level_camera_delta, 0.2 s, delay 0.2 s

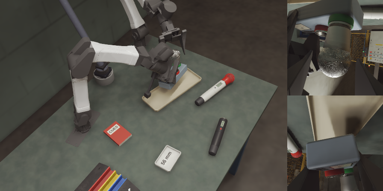R 42 1019 952, 46 77 46, -83 18 53, 62. L 84 946 1047, 30 43 -85, 95 -8 29, 75. Camera 1960, -5 76 65, 100 7 0

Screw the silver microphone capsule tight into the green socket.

R500500500500500500490 L501500500512463548500
